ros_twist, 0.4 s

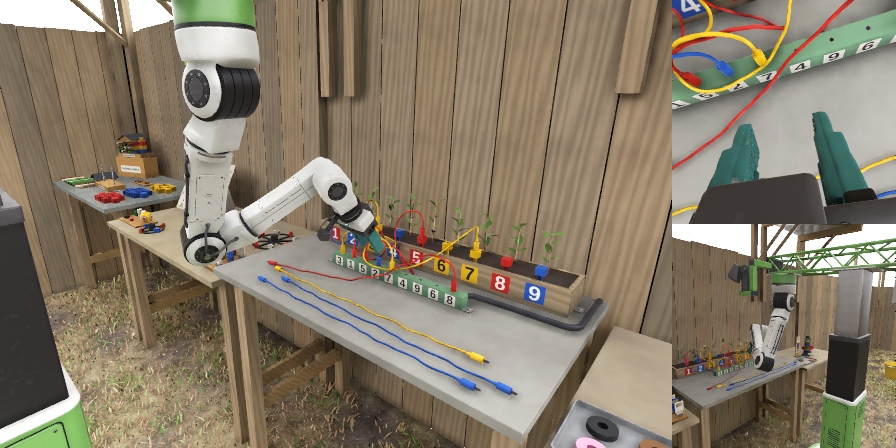R 685 -74 162, 59 -3 -80, -10 -99 -4, 44. Base. Camera -93 -712 538, 68 67 -30, 70 -72 -2

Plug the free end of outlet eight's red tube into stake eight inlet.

twist: {linear: {x: -0.061, y: 0.387, z: -0.074}, angular: {x: 1.21, y: 0.65, z: -0.62}}
gripper: {position: 0.044}
cmd_vel: {linear: {x: 0.000, y: 0.000}, angular: {z: 0.000}}
